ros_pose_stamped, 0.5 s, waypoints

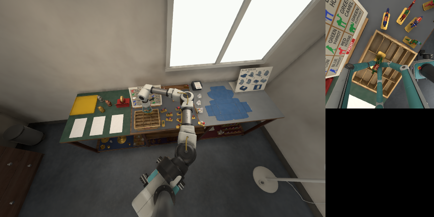R 564 -347 144, 0 -4 -100, -78 62 -2, 9, tips 0 -20 202, 6 2 200, -5 3 199. Base. Head -44 58. Camera 42 -59 1143, 38 -36 -85, -69 -72 0
pose: {position: {x: 0.5644, y: -0.3466, z: 0.1445}, orientation: {x: 0.436, y: -0.900, z: 0.016, w: 0.009}}
gripper: {position: 0.0087}
thumb: {thumb_x: 0.0000, thumb_y: -0.0199, thumb_z: 0.2019}
index: {index_x: 0.0059, index_y: 0.0021, index_z: 0.1996}
middle: {middle_x: -0.0054, middle_y: 0.0028, middle_z: 0.1993}
base: {forward: 0.0000, left: 0.0000, turn_left: 0.000}
head: {pan: -0.765, tilt: 1.013}

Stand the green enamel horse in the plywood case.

pose: {position: {x: 0.6352, y: -0.2541, z: 0.1245}, orientation: {x: 0.436, y: -0.900, z: 0.018, w: 0.008}}
gripper: {position: 0.0000}
thumb: {thumb_x: 0.0000, thumb_y: -0.0135, thumb_z: 0.2004}
index: {index_x: 0.0046, index_y: -0.0016, index_z: 0.1987}
middle: {middle_x: -0.0029, middle_y: -0.0033, middle_z: 0.1975}
base: {forward: 0.0000, left: 0.0001, turn_left: 0.000}
head: {pan: -0.763, tilt: 1.013}
